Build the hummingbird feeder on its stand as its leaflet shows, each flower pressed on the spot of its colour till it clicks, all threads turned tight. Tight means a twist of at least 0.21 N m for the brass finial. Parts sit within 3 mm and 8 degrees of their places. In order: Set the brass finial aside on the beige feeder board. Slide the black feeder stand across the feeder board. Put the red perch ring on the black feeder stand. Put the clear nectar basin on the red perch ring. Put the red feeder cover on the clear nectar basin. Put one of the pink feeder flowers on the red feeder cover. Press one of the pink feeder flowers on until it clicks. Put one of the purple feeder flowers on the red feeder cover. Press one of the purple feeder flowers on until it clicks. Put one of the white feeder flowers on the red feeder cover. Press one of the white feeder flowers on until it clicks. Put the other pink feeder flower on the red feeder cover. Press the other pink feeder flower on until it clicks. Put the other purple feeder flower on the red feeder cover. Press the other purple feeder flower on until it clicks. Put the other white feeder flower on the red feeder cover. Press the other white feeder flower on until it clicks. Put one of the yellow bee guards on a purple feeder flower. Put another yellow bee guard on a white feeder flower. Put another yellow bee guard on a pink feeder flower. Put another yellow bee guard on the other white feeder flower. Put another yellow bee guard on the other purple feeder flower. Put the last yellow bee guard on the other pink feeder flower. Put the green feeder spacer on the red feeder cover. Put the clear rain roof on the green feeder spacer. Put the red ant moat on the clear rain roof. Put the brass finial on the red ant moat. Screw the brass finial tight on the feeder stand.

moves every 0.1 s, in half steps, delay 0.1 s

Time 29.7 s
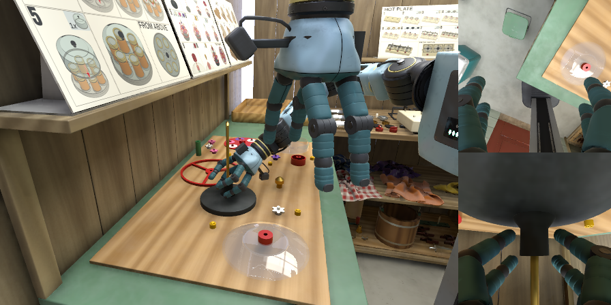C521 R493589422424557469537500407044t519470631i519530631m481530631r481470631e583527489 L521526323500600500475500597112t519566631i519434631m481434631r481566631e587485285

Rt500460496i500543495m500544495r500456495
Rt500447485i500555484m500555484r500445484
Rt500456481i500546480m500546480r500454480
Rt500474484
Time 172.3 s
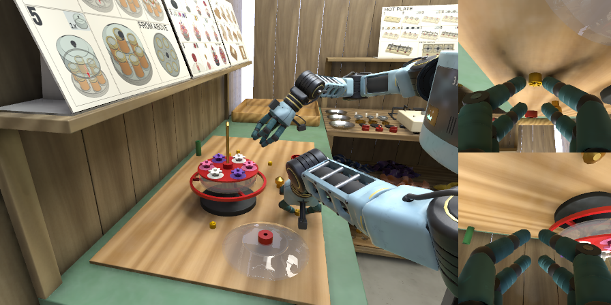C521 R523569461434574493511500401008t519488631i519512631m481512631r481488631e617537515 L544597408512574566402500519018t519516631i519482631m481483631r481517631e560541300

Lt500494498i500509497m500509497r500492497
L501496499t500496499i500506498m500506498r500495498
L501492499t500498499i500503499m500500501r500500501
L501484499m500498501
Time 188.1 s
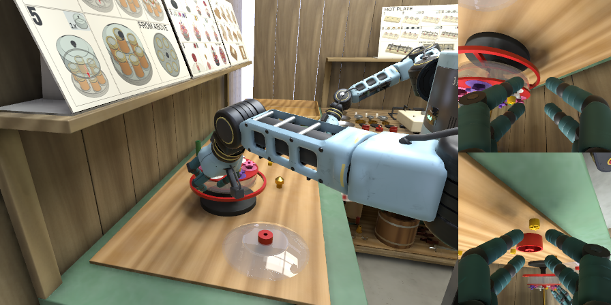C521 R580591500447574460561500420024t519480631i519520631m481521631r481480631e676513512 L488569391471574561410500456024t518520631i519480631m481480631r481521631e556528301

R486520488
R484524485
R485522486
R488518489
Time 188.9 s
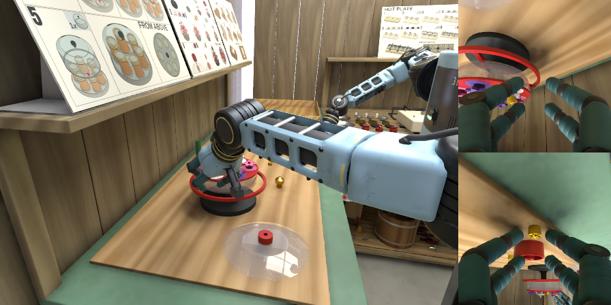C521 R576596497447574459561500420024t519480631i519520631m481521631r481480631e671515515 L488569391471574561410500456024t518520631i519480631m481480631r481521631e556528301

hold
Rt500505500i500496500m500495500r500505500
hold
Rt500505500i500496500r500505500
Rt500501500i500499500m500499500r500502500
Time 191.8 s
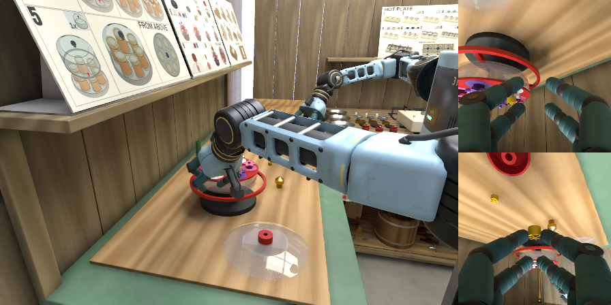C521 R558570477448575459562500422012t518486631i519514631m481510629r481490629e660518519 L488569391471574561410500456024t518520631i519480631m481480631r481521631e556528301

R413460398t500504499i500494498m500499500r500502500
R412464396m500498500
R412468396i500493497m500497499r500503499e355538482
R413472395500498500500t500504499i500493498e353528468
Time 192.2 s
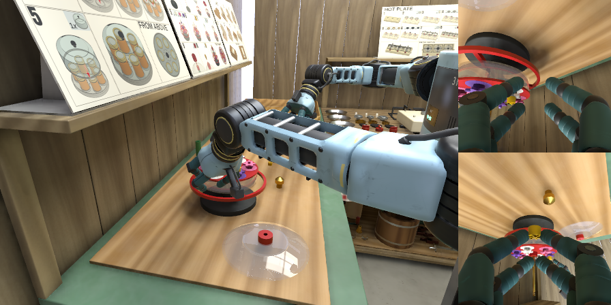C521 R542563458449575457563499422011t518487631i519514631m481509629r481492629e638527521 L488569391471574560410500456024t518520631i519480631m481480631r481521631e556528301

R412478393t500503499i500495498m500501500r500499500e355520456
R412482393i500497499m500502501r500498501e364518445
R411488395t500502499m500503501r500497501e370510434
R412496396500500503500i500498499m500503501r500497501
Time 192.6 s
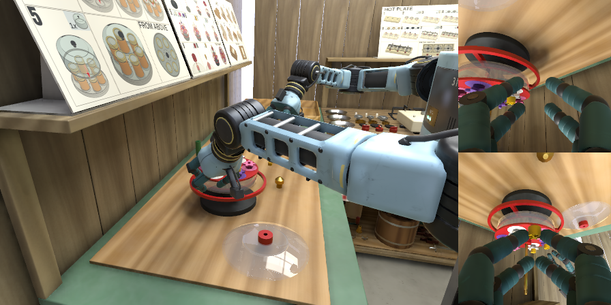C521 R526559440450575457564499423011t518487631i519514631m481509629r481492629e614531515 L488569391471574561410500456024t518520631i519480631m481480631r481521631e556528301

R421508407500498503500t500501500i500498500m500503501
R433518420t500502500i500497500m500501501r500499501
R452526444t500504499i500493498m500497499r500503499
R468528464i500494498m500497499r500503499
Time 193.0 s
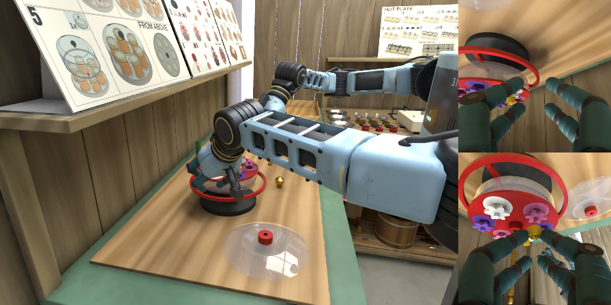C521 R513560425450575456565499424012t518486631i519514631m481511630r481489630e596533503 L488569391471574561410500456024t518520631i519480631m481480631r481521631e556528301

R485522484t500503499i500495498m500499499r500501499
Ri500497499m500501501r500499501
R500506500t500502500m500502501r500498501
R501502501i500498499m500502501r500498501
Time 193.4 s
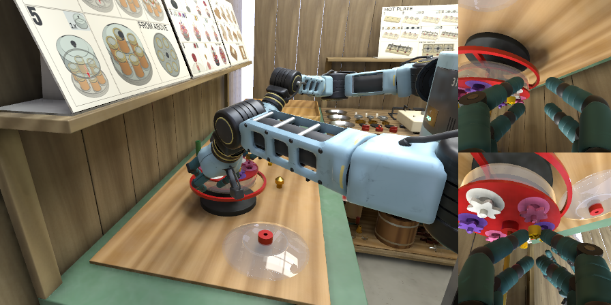C521 R510564421450575456565499424011t518487631i519514631m481509629r481491629e592534498 L488569391471574561410500456024t518520631i519480631m481480631r481521631e556528301

Rt500501500
Rm500502500
Rr500499500
hold
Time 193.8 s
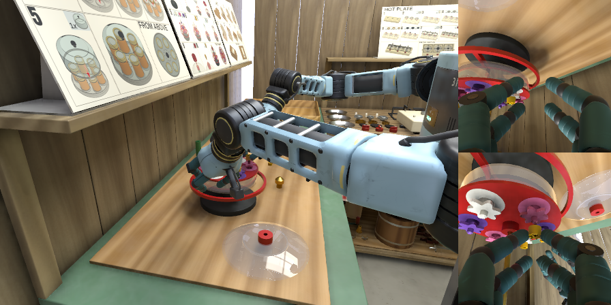C521 R510564421450574456565499424012t518486632i519514631m481512630r481490630e592534498 L488569391471574561410500456024t518520631i519480631m481480631r481521631e556528301

R503498503i500498500r500499501
hold
Rm500500501
Ri500498499
hold
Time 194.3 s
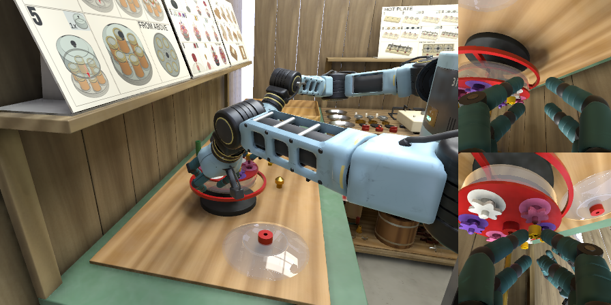C521 R510564422450574456565499424012t518486632i519515631m481512630r481488631e592534498 L488569391471574561410500456024t518520631i519480631m481480631r481521631e556528301

R503500500
hold
R504502502500502500500
R506502500503508503500
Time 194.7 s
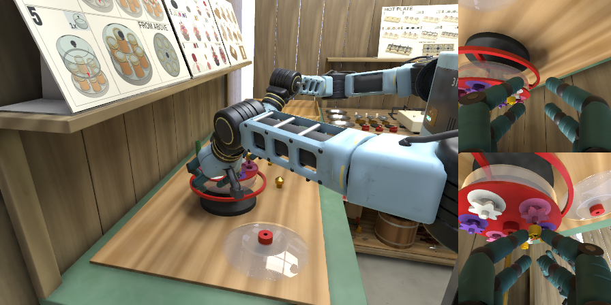C521 R510564422449574456565499424012t518486632i519515631m481512631r481488631e592534498 L488569391471574561410500456024t518520631i519480631m481480631r481521631e556528301

R506506500504510504500
R506510500
R504514502501506501500
R503516500
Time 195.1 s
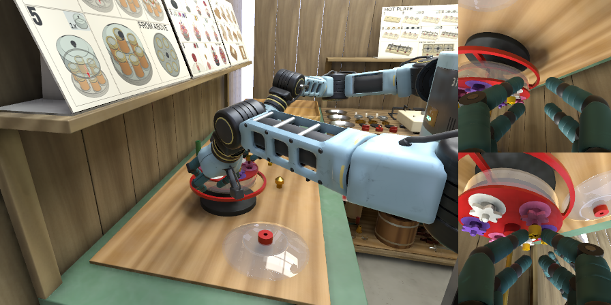C521 R510565422447574459562501421012t518486632i519515631m481512631r481488631e593535499 L488569391471574561410500456024t518520631i519480631m481480631r481521631e556528301

R503512500
hold
R503502500t500501500i500499500
Rt500499500i500501500
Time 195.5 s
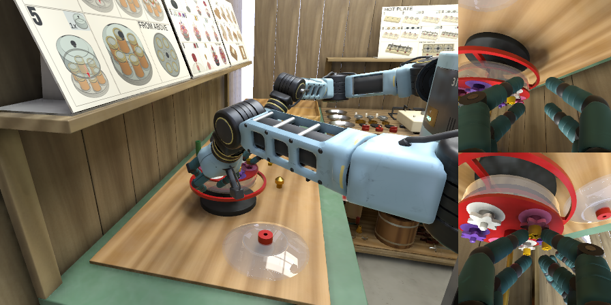C521 R510567422446574461560502420012t518486632i519515631m481512631r481488631e593536499 L488569391471574561410500456024t518520631i519480631m481480631r481521631e556528301

Rt500498500i500502500m500502500r500498500
Rt500495500i500505500m500505500r500495500
Rt500493500i500508500m500508500r500491500
Rt500495500i500509500
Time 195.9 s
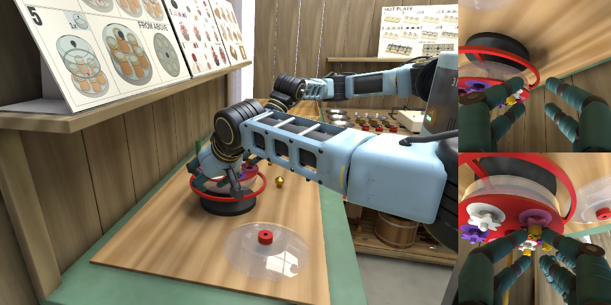C521 R510568422446574461560502420016t518484632i519516631m481514631r481487631e593536499 L488569391471574561410500456024t518520631i519480631m481480631r481521631e556528301

Ri500506500
Ri500499500r500498500
Rt500500499
hold
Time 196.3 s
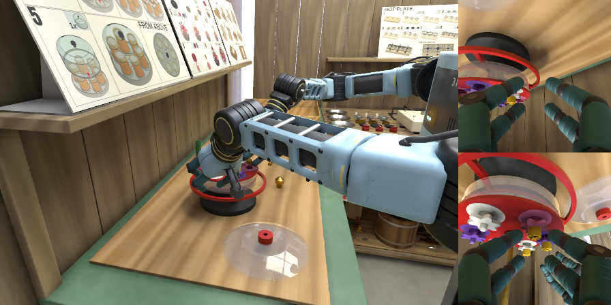C521 R510568422446574461560502420027t518479632i519523631m481520631r481480631e593536499 L488569391471574561410500456024t518520631i519480631m481480631r481521631e556528301

hold
hold
R506478503
R511460509501504501500
R513446526501510501500
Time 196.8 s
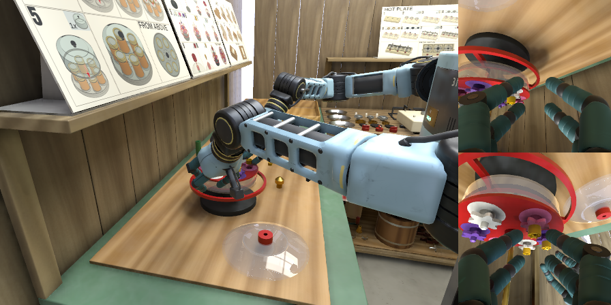C521 R511566422446574461560502420025t518479631i519521631m481521631r481480631e593536499 L488569391471574561410500456024t518520631i519480631m481480631r481521631e556528301

R513446547500520500500
R513460577499528499500
R510476604497532500500
R509496621500534500500e561492550
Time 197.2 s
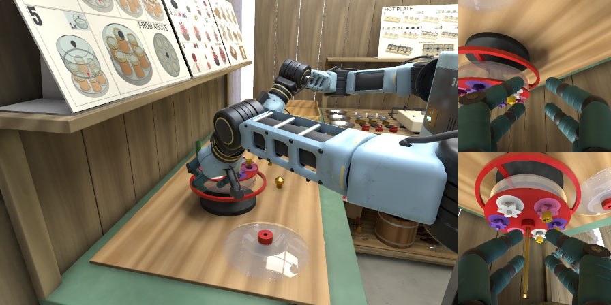C521 R512558431441574467551502414025t518479631i519521631m481521631r481480631e596532502 L488569391471574561410500456024t518520631i519480631m481480631r481521631e556528301

R509508629500534500500e565494549
R507518631500534500500e562492541
R507526631500534500500
R507530628500534500500
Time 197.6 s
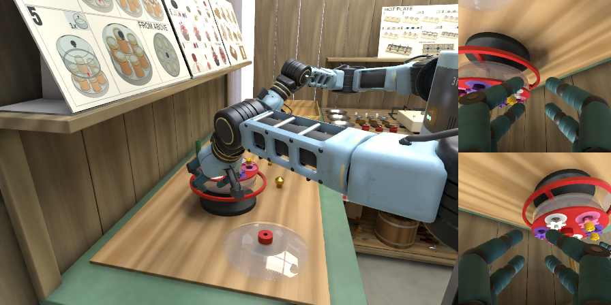C521 R513560452436574479533501406025t518479631i519521631m481521631r481480631e606531511 L488569391471574561410500456024t518520631i519480631m481480631r481521631e556528301

R507534628500534500500
R508538625500532500500
R506544624499532499500
R506548624500532500500
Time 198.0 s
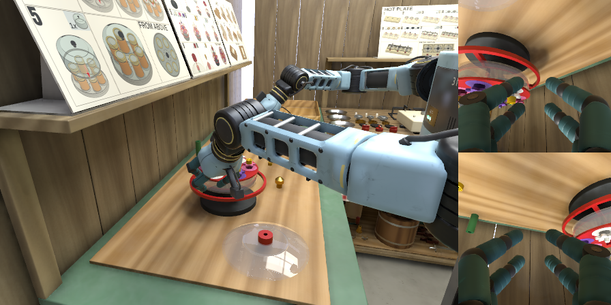C521 R514566474433574491515501401025t518479631i519521631m481521631r481480631e617531516 L488569391471574561410500456024t518520631i519480631m481480631r481521631e556528301

R506550621500532500500
R506554621501532499500
R507556618501530499500
R501562615500530500500e513506502
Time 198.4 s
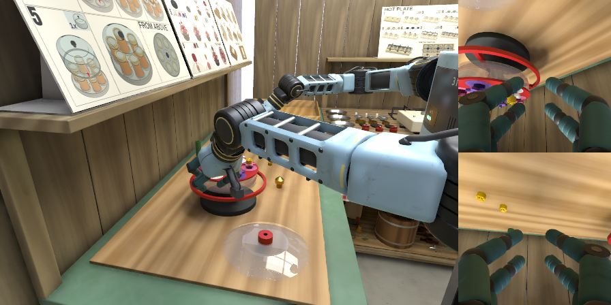C521 R515574495433574502497500400025t518479631i519521631m481521631r481480631e624533518 L488569391471574561410500456024t518520631i519480631m481480631r481521631e556528301

R496566609500528500500
R488564591500526500500
R484558571501522499500
R481548547500516500500
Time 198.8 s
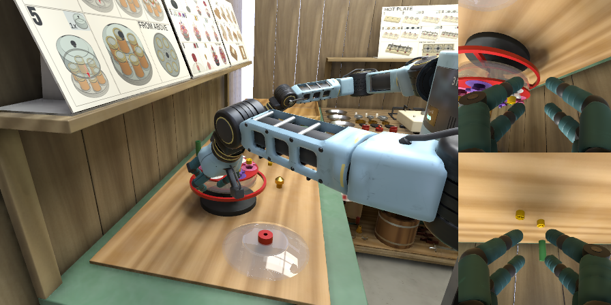C521 R514584511434574511483500401025t518479631i519521631m481521631r481480631e625534518 L488569391471574561410500456024t518520631i519480631m481480631r481521631e556528301

R482536527501512501500
R487522512
hold
hold
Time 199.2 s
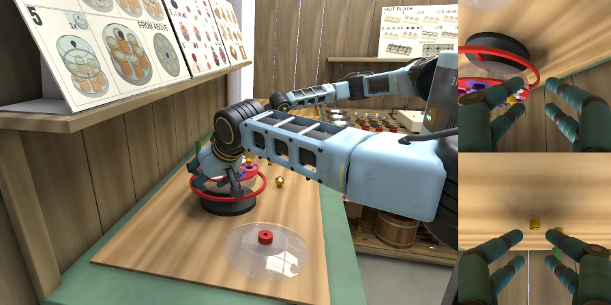C521 R510591518435574517475500403025t518479631i519521631m481521631r481480631e622537516 L488569391471574561410500456024t518520631i519480631m481480631r481521631e556528301

hold
hold
R501498499
hold
R500496497
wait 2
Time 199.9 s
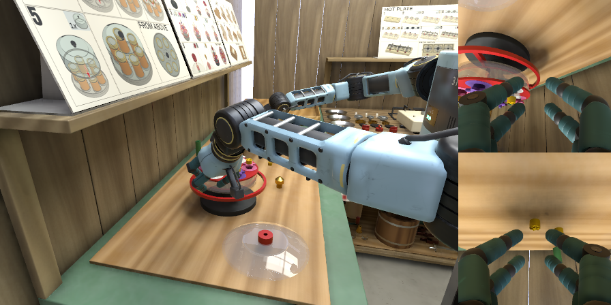C521 R510591518435574517475500403025t518479631i519521631m481521631r481480631e621537516 L488569391471574561410500456024t518520631i519480631m481480631r481521631e556528301

hold
hold
R493510501
R486520502
R481524503
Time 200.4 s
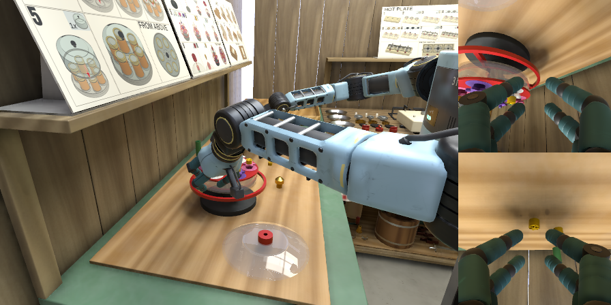C521 R509592518435574517475500403025t518479631i519521631m481521631r481480631e621538516 L488569391471574561410500456024t518520631i519480631m481480631r481521631e556528301

R483522505
R486518502500500500500
R490514504
hold
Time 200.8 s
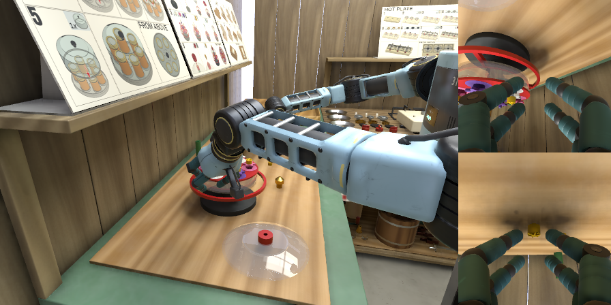C521 R506596518435574517475500403025t518479631i519521631m481521631r481480631e617540514 L488569391471574561410500456024t518520631i519480631m481480631r481521631e556528301

R499502501
hold
Rt500504500i500495500m500495500r500505500
hold
Rt500504500m500495500r500505500
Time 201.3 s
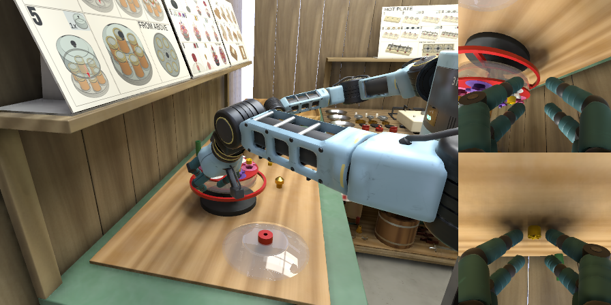C521 R505597519435574517475500403024t518480631i519520631m481520631r481480631e616540514 L488569391471574561410500456024t518520631i519480631m481480631r481521631e556528301

R501500499t500504500i500496500m500496500r500503500
Rt500503499i500495498m500495498r500505498
Rt500505498i500491497m500492497r500509497
R501498499t500503499i500494498m500495498r500506498
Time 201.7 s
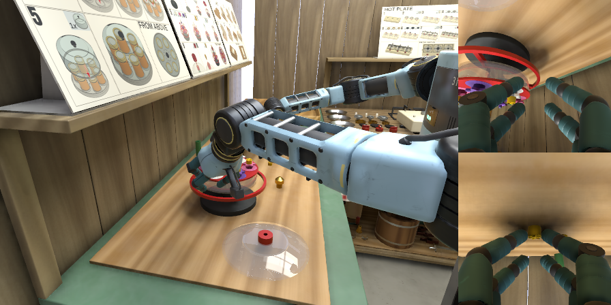C521 R505597519435574517475500403014t518485631i519515631m481514631r481486631e616540513 L488569391471574561410500456024t518520631i519480631m481480631r481521631e556528301

R501494499t500502500i500496500m500498500r500502500
R501488499i500497499
R501480499
R503474500t500503499i500496499m500499500r500501500
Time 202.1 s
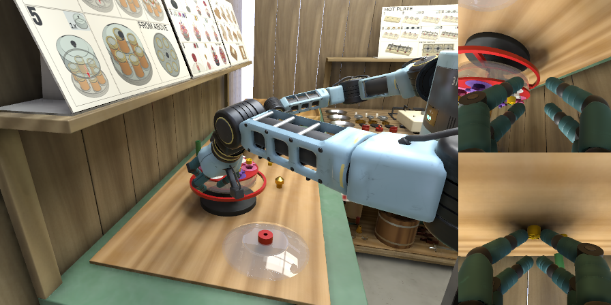C521 R505596519435574517475500403013t518485631i519514631m481510629r481491629e616540514 L488569391471574561410500456024t518520631i519480631m481480631r481521631e556528301

R503468500
R503464500
R501472499
hold
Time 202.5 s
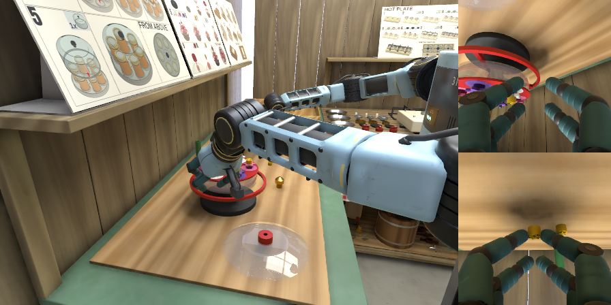C521 R505592519435574517475500403013t518485631i519514631m481509629r481491629e617539514 L488569391471574561410500456024t518520631i519480631m481480631r481521631e556528301

hold
hold
hold
R502476490500496500500
R503452479500492500500
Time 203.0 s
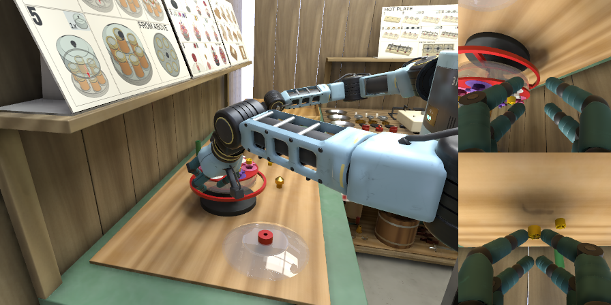C521 R505590519435574517475500403013t518485631i519514631m481509629r481491629e617538514 L488569391471574561410500456024t518520631i519480631m481480631r481521631e556528301

R501428453500488500500e500474506
R502420428500484500500
R502420404500482500500
R503428390500480500500i500494498m500499500r500501500
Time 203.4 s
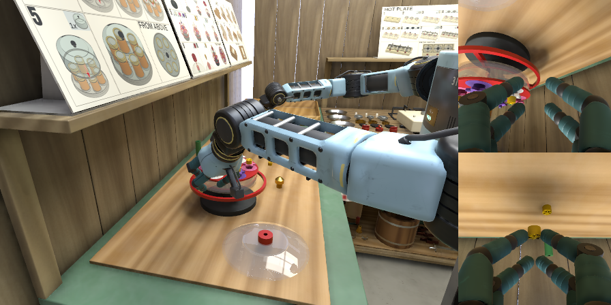C521 R505580512434574513480500402013t518485631i519514631m481509629r481491629e618535515 L488569391471574561410500456024t518520631i519480631m481480631r481521631e556528301

R502436380499480499500t500504499
R502442377497480500500i500493498m500498499r500502499
R502448374497480500500t500505499m500498499r500502499
R501452373499478501500t500504499m500499500r500501500e460490482
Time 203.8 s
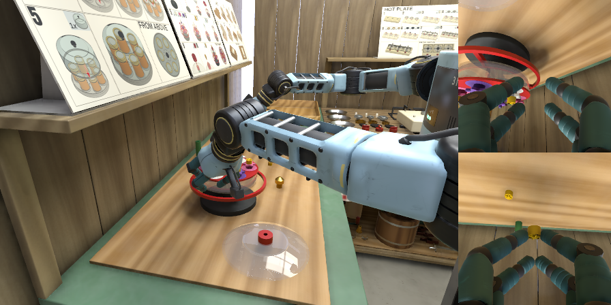C521 R505569494433574506491500400012t518486631i519514631m481508629r481492629e615533515 L488569391471574561410500456024t518520631i519480631m481480631r481521631e556528301

R503458371500478500500t500503499i500495498m500501500r500499500e453488478
R503464371500478500500t500502500i500496499m500502501r500498501
R503470368499478501500t500501500i500497499m500503501r500497501
R503476366499478501500
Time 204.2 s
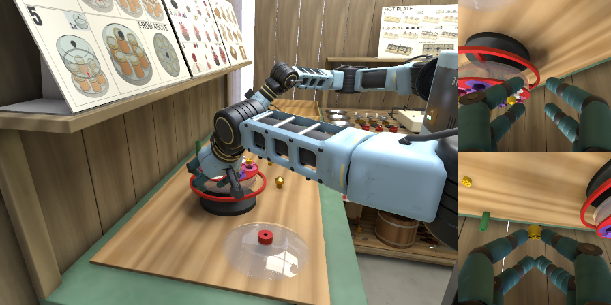C521 R505562472433574498503500400012t518486631i519514631m481508629r481492629e608531512 L488569391471574561410500456024t518520631i519480631m481480631r481521631e556528301

R501484367499478501500i500498499m500502501r500498501
R500490368499478501500
R498502384500480500500t500501499r500498500
R494514403499484499500m500501500e455502459
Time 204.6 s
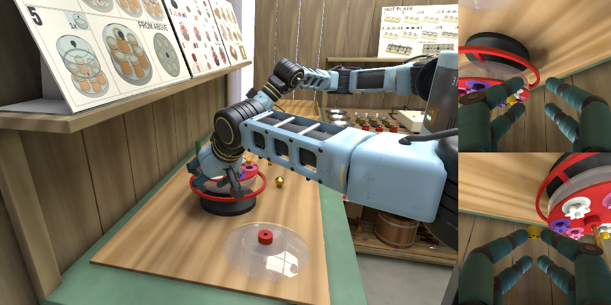C521 R505559450434574489516499401013t518485631i519515631m481511630r481490630e599532505 L488569391471574561410500456024t518520631i519480631m481480631r481521631e556528301

R492524432497488500500r500499500e469506469
R491526460499490501500t500502500i500497499m500499500r500501500
R495520480t500504499i500494498m500497499r500504499
hold
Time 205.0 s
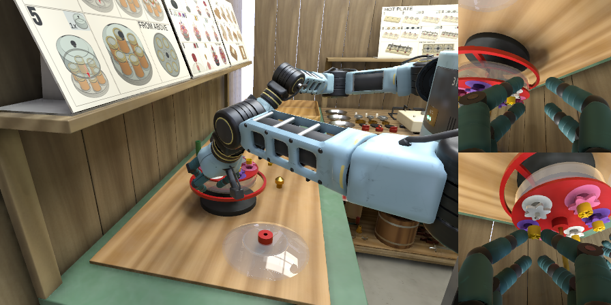C521 R504562436435574483523499403013t518485631i519515631m481511630r481489630e593533499 L488569391471574561410500456024t518520631i519480631m481480631r481521631e556528301

R501504499
hold
Rt500502499i500495499r500499500
Ri500496499m500501500
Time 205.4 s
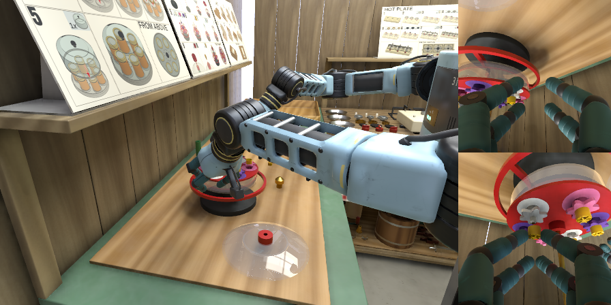C521 R503564435435574482525499403012t518486631i519514631m481509630r481492629e593533499 L488569391471574561410500456024t518520631i519480631m481480631r481521631e556528301

Ri500497499m500502501r500498501
Rt500501500r500498501
R503498503t500502500
hold
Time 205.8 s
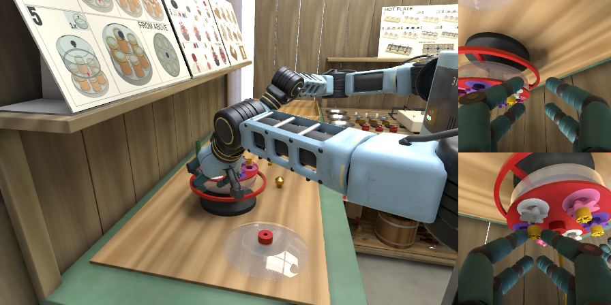C521 R503564435435574482525499403013t518485631i519514631m481510630r481490630e593533499 L488569391471574561410500456024t518520631i519480631m481480631r481521631e556528301

hold
Rt500502499i500498499m500501500
Rr500499500
hold
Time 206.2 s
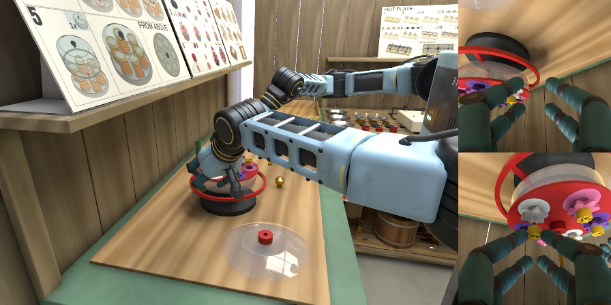C521 R503564436435574482525499403013t518485631i519515631m481511630r481490630e593533499 L488569391471574561410500456024t518520631i519480631m481480631r481521631e556528301

Rt500501500m500501500
R503502500500502500500
R504510502501504499500t500502500i500495499m500498500r500502500
R506516500501506499500i500496499
